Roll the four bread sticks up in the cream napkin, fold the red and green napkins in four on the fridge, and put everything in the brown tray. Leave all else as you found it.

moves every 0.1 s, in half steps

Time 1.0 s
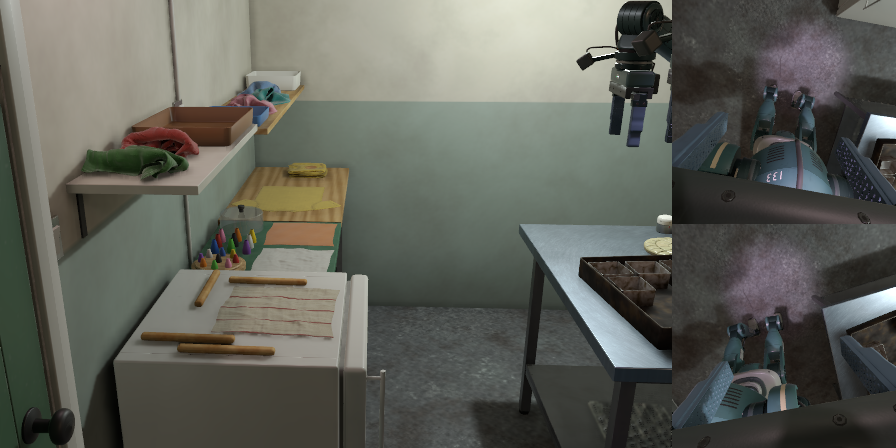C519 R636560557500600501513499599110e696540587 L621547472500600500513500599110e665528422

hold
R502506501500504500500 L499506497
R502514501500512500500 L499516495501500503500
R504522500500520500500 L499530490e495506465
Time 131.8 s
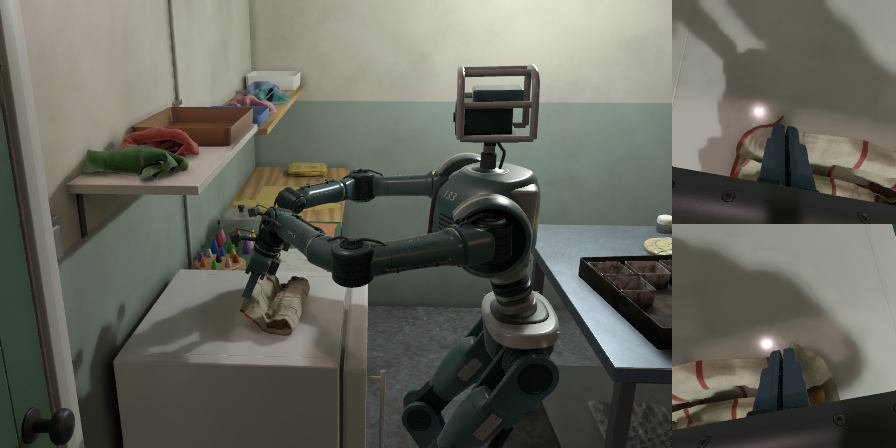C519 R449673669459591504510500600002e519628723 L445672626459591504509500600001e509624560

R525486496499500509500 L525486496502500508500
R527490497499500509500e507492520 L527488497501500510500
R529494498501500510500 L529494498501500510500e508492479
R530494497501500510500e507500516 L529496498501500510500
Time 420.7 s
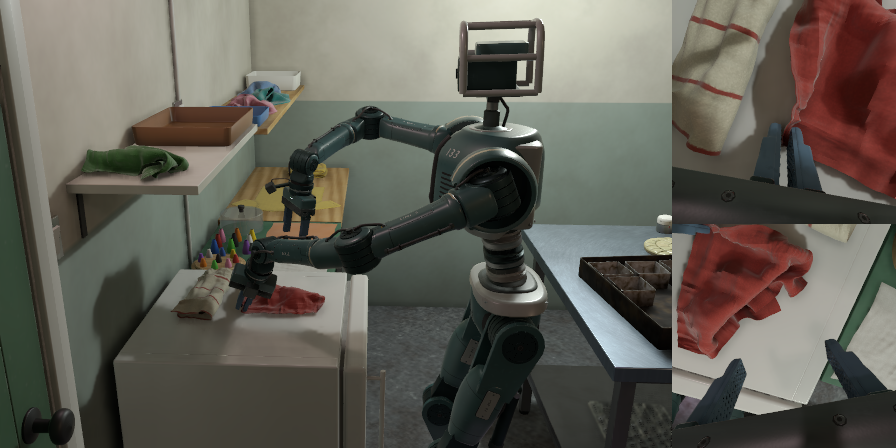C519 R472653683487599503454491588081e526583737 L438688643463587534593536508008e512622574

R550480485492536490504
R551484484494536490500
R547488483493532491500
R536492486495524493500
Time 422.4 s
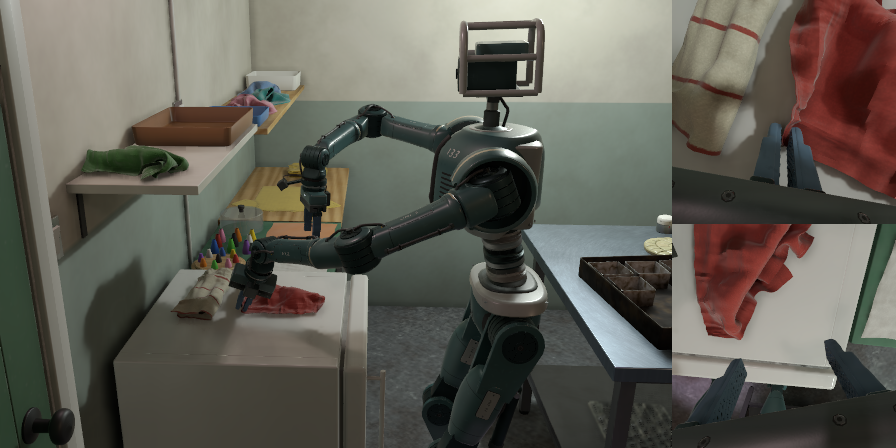C519 R483652679495600500471499596078e527582739 L438688642463587534593536508008e512622574

R478530501503466499492
R477532500503464499493e491510488
R477532500501462498493
R477532500500462500500
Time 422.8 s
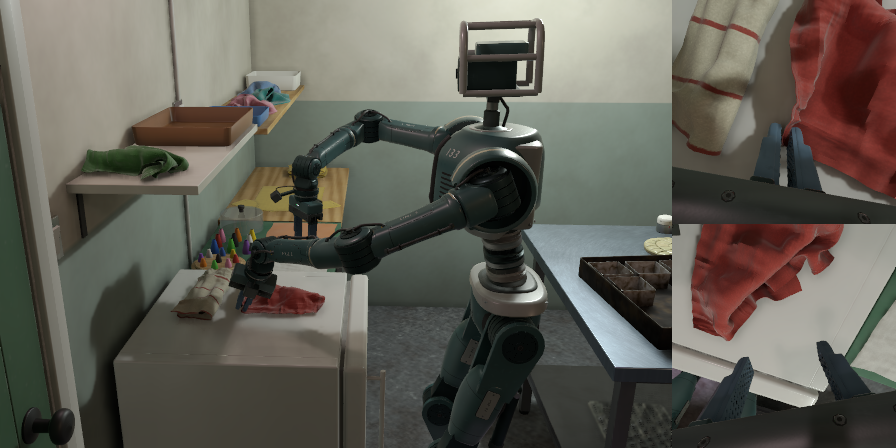C519 R478658679497600500446499584065e525585736 L438688642463587534593537508008e512622574

R477534500500462500493
R476532502501462498500
R477530500501462498494
R477532500500462500500
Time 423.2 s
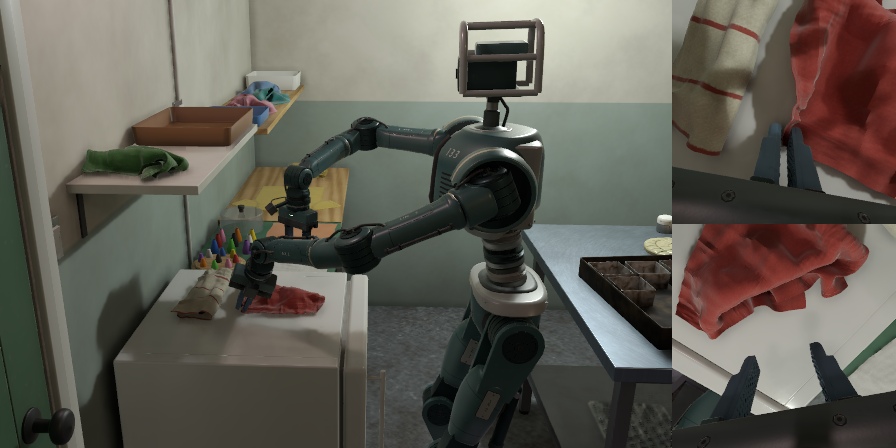C519 R473665679498600499425499566052e523590733 L438688642463587534593536508008e512622574

R476534502500462500493
R476532502503462499500
R477532500503462499494
R477532500500464500500e490514478
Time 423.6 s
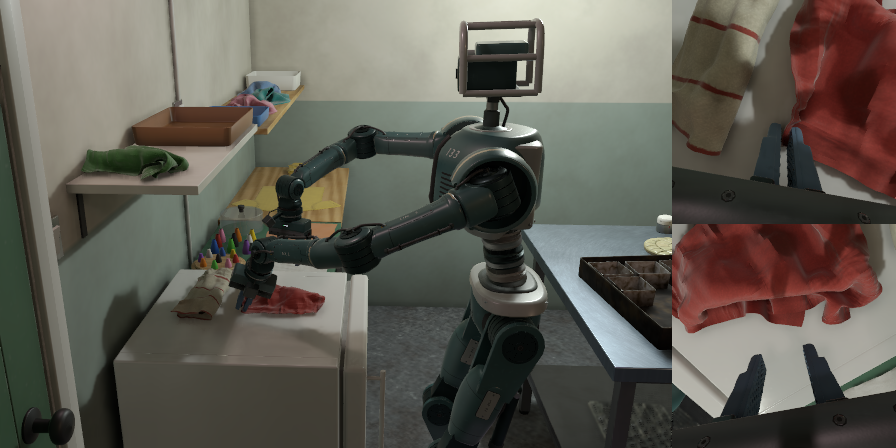C519 R468673680499600500409499542039e521596729 L438688642463587534593536508008e512622574

R476534502500464500493
R477532500501462498500
R478530501501464498500
R481524501500472500500
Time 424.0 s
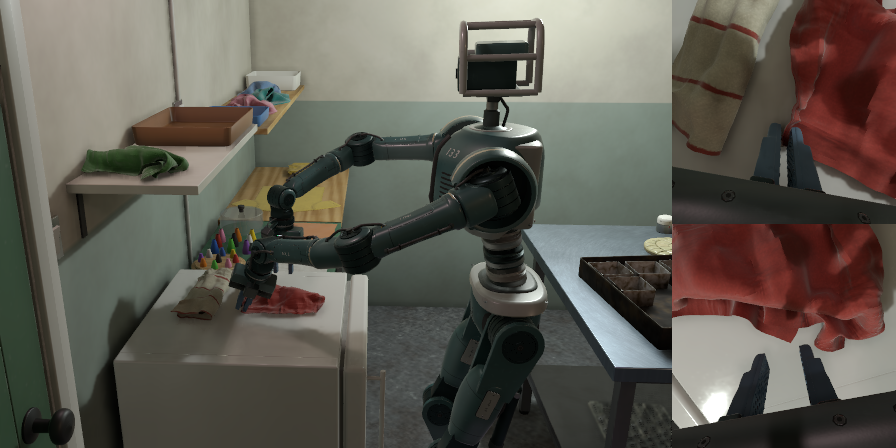C519 R463679680501600500401501517032e519600723 L438688642463587534593536508008e512622574

R487518502502480501500
R495508501502488501500
R498502499500496500497
hold
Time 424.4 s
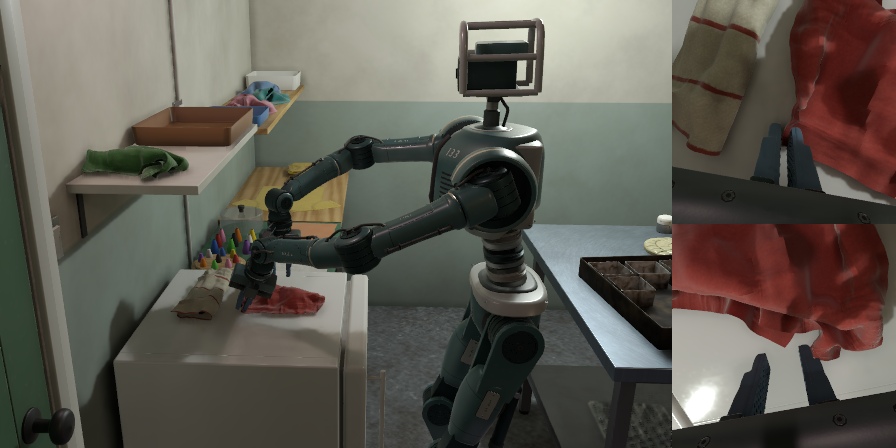C519 R461681680500600500400500510029e518602722 L438688643463587534593536508008e512622574

R500500500
hold
hold
R501510498
R501522494500502500500
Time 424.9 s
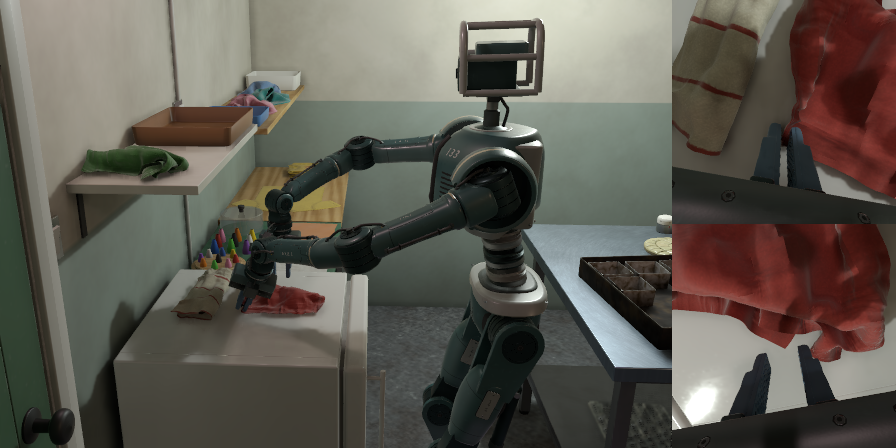C519 R462682680500600500401500510029e518602721 L438688643463587534593536508008e512622574

R501532491500504500500
R498534492
R499530495500504500500
R500524496
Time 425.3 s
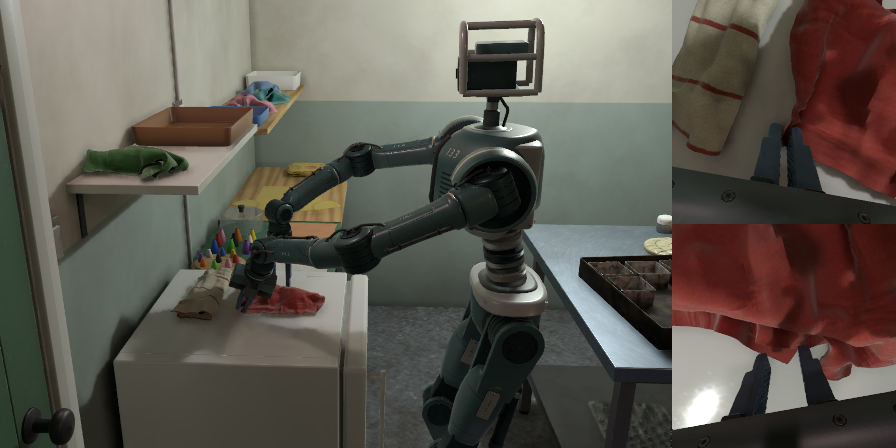C519 R461689678501600500401501513029e518607718 L438688643463587534593536508008e512622574

R501518498
R500514500
R500510500
R500510500
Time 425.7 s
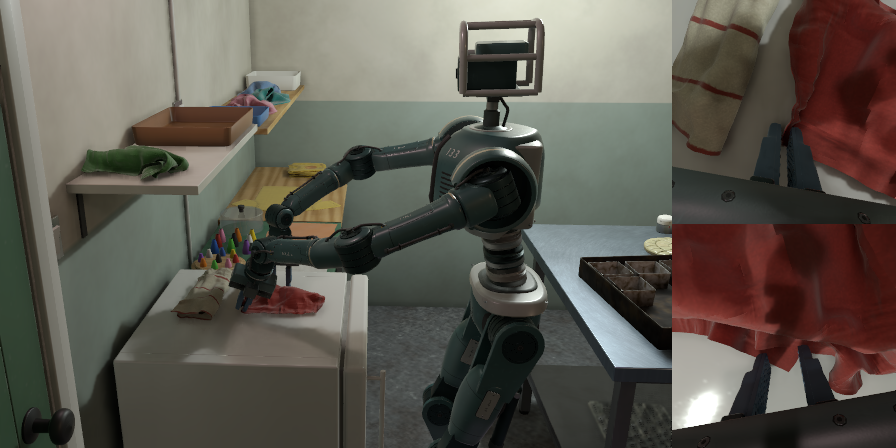C519 R461692678500600500401500513029e518609717 L438688642463587534593536508008e512622574

hold
hold
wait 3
R502506501500500500496
hold
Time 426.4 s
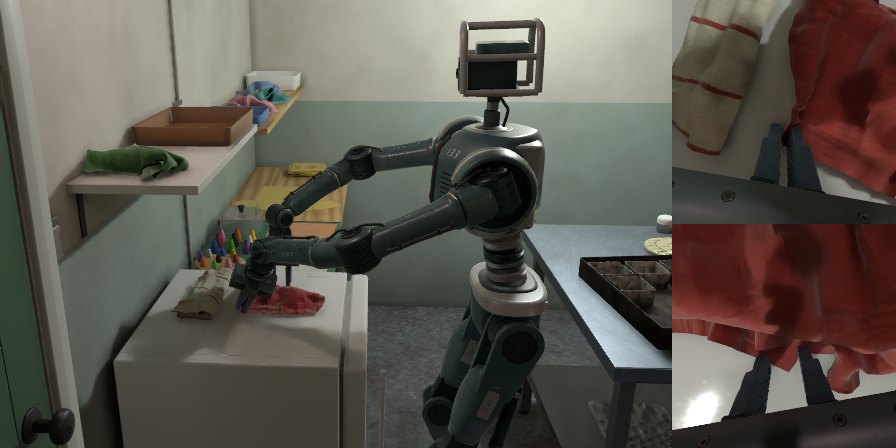C519 R461692678500600500401500513028e518609718 L438688642463586534593537508008e512622574

hold
hold
R502506501501500498496
hold
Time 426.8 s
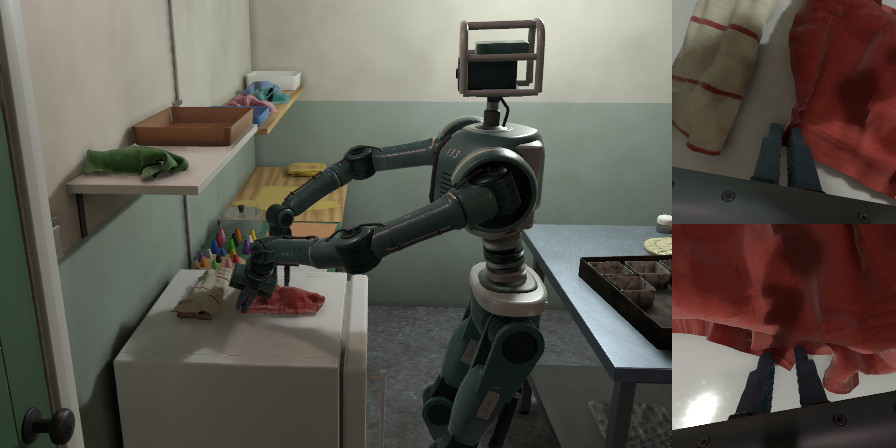C519 R461692678499600500401499513021e518609718 L438688642463587534593537508008e512622574

hold
hold
R502506501499500497496
hold
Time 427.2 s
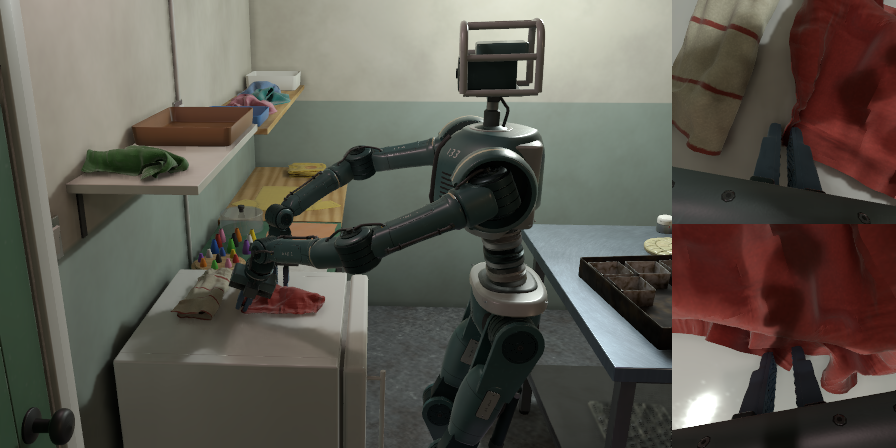C519 R461692678500600500401500513017e518609717 L438688642463586534593537508008e512622574

hold
hold
R503506499500500500497
hold
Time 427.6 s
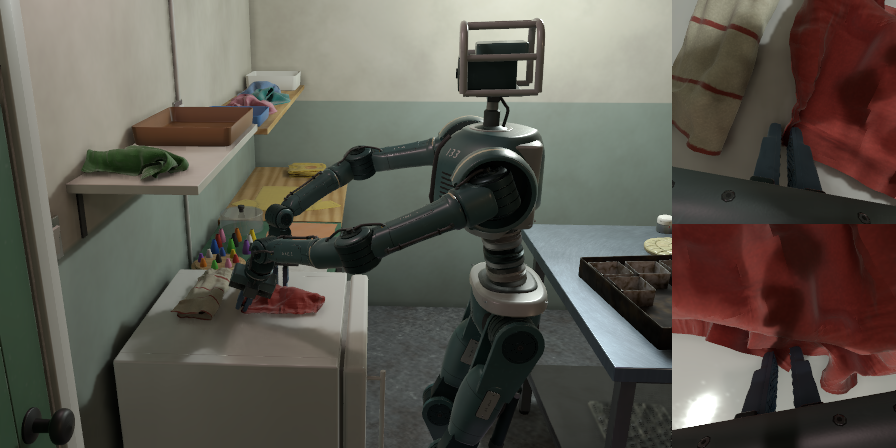C519 R461692678499600499401499513014e518609718 L438688642463586534593537508008e512622574

hold
R503506502501500498500
R503506502501500498496
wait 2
R503506499
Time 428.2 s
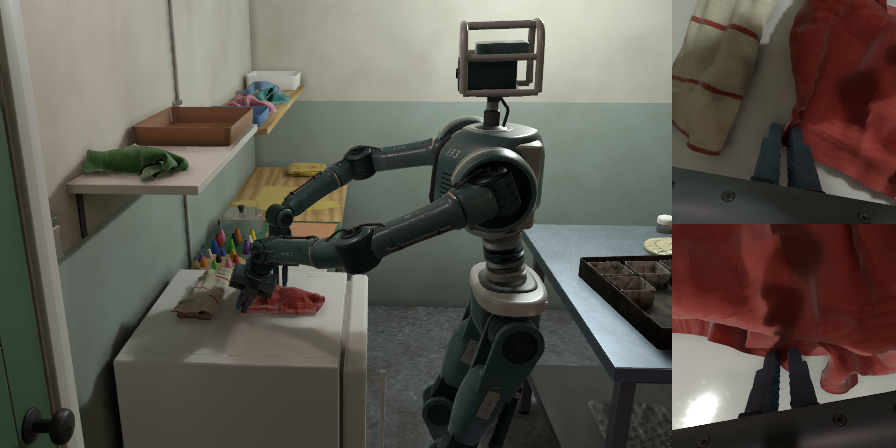C519 R461692678499600500401499513011e518609718 L438688642463586534593537508008e512622574

R503506499501500498497
hold
R503506502501500498503
hold
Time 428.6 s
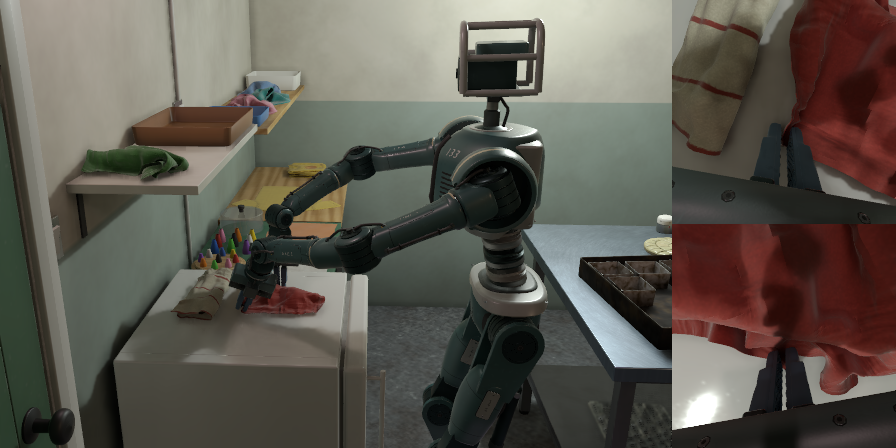C519 R461692678500600500401500513008e518609717 L438688642463586534593537508008e512622574

R502506501500500500497
R502506501
hold
R504506500501500498507
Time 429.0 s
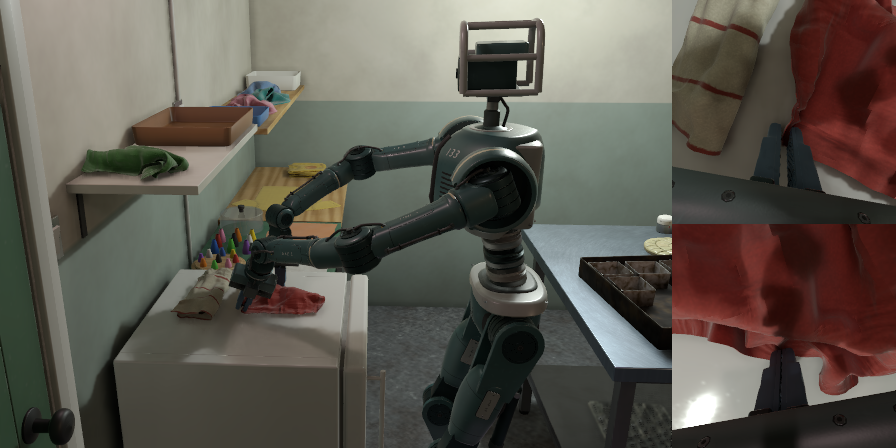C519 R461692678499600500401499513000e518609718 L438688642463587534593537508008e512622574

hold
hold
R502506501499500497495
hold
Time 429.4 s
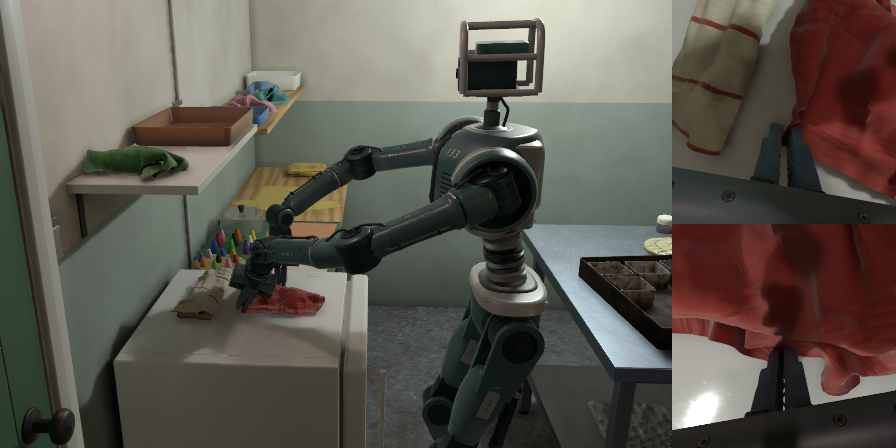C519 R461692678500600500401500514001e518609718 L438688642463586534593537508008e512622574

R502506501
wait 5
R502502501
R502498501500500500510
R502494501500502500506
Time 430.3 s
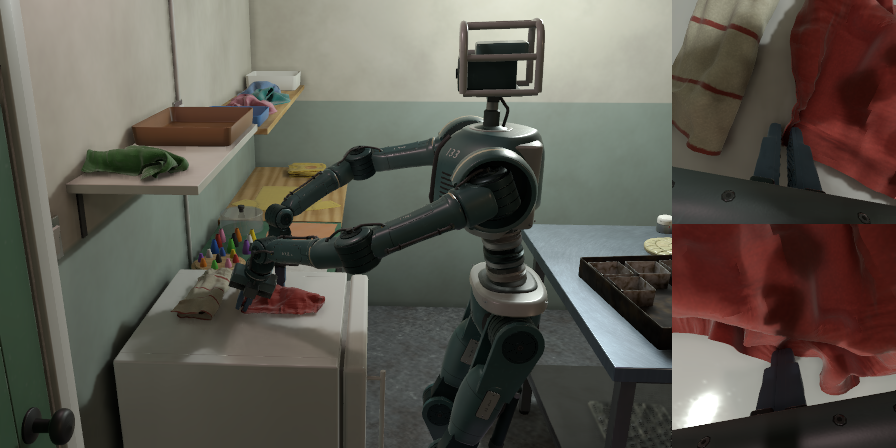C519 R461691678500600500401500514001e518609718 L438688642463587534593536508008e512622574

R502490501500504500514e496486500
R501490503500510500500e498486503
R501490503500514500522
R503492506500516500500
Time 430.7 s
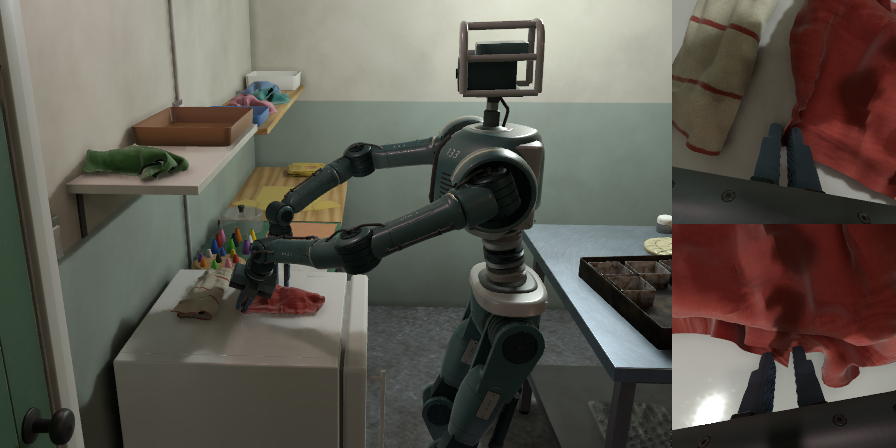C519 R462690679500600500402500520023e518607719 L438688642463587534593536508008e512622574

R503492506500516500510
R503494506500514500500
R504496505500510500500
hold
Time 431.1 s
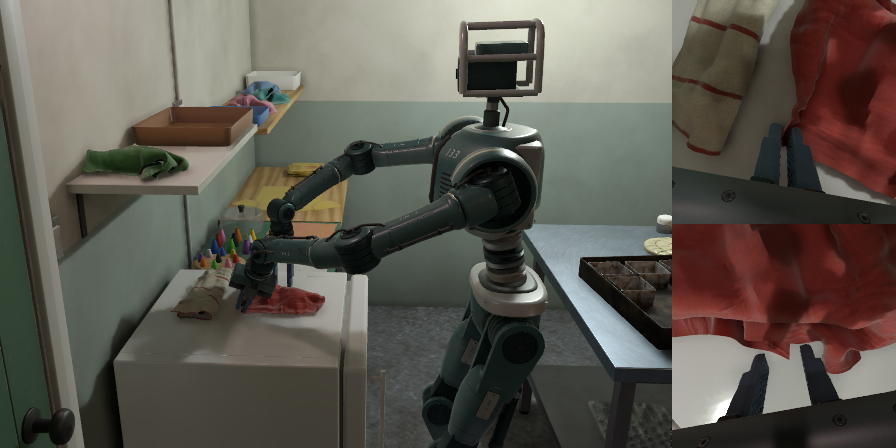C519 R462688680500600500405500530033e519606721 L438688642463587534593536508008e512622574

hold
hold
R501500498501508498500
R502500497501516498497
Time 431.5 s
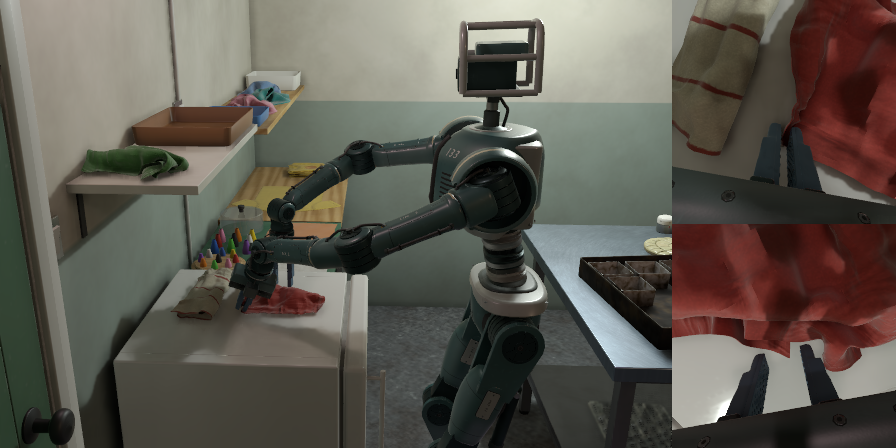C519 R463688680500600500405500532033e518606721 L438688642463587534593536508008e512622574

R506502494500526500500
R507502492500532500500
R507502492500534500500
R507502492500534500497
